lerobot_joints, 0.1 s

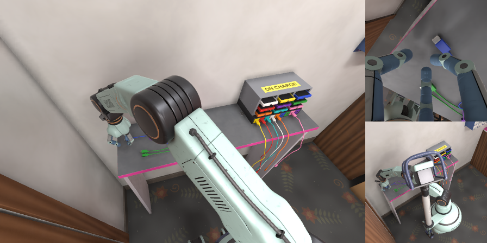R joints -32 49 69 -5 56 110, 516 334 888, -1 0 -100, 26 -97 0, 26, tips 0 -32 147, 13 8 147, -13 8 147. Torso joints 278. Base. Head -15 50. Camera 47 190 1524, 62 -17 -77, -26 -97 0
{"j1.pos": -32.0, "j2.pos": 49.3, "j3.pos": 68.5, "j4.pos": -4.8, "j5.pos": 56.2, "j6.pos": 109.6, "grip.pos": 18, "thumb_x.pos": 0.0, "thumb_y.pos": -32.1, "thumb_z.pos": 146.8, "index_x.pos": 13.0, "index_y.pos": 8.1, "index_z.pos": 147.0, "middle_x.pos": -13.2, "middle_y.pos": 8.0, "middle_z.pos": 146.7, "t1.pos": 278.4, "forward.pos": 0.0, "left.pos": 0.0, "turn_left.pos": 0.0, "pan.pos": -15.1, "tilt.pos": 50.0}

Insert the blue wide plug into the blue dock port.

{"j1.pos": -31.6, "j2.pos": 49.7, "j3.pos": 67.7, "j4.pos": -4.7, "j5.pos": 56.6, "j6.pos": 111.2, "grip.pos": 18, "thumb_x.pos": 0.0, "thumb_y.pos": -32.3, "thumb_z.pos": 146.9, "index_x.pos": 12.8, "index_y.pos": 8.1, "index_z.pos": 147.0, "middle_x.pos": -13.4, "middle_y.pos": 7.9, "middle_z.pos": 146.7, "t1.pos": 278.4, "forward.pos": 0.0, "left.pos": 0.0, "turn_left.pos": 0.0, "pan.pos": -15.1, "tilt.pos": 50.0}
